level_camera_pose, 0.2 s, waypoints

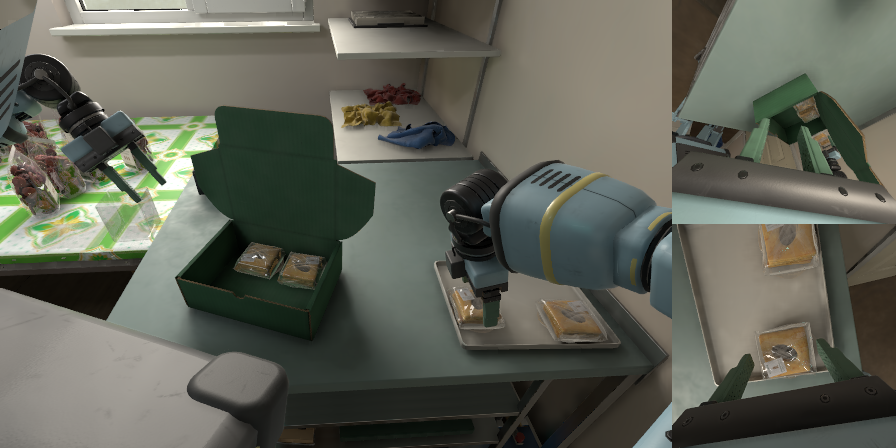R 244 456 387, 27 96 2, 6 0 -100, 87. L -343 313 523, 54 82 -18, 74 -37 56, 40. Base. Camera 503, 0 61 80, 100 1 0
R561614347527596502506500400087 L414578381554582482574463556040 B500500500

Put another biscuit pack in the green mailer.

R561616347526596502506500400087
